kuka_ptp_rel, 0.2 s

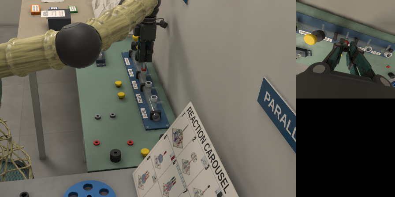R joints 113 21 76 92 -68 -84 60, 744 59 139, -1 0 -100, 14 -99 -1, 16. Torso joints 471. Camera 616 -1268 881, 9 81 -58, 100 -7 7

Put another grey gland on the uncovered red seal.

PTP_REL {A1 -0.04, A2 -0.05, A3 -0.06, A4 0.00, A5 -0.03, A6 0.08, A7 0.02}
GRIP(11.8)
